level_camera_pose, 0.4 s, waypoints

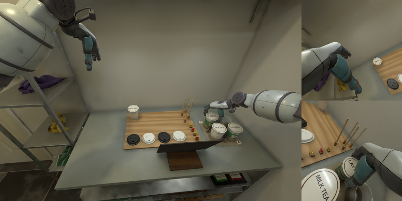R 473 637 670, 3 100 3, -59 0 81, 79, tips 21 9 153, 34 108 154, 9 108 155. L -277 184 575, 0 100 0, 12 0 -99, 119, tips 22 14 152, 30 -130 154, 6 -130 154. Base. Camera 747, 0 58 81, 100 0 0
R618659418503600503441500581079t500500500i500500500m500500500 L431546394500600500512500401119t500500500i500500500m500500500 B500500500

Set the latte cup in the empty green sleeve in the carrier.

R618660417503600502441500581079t500499500i500501500m500501500
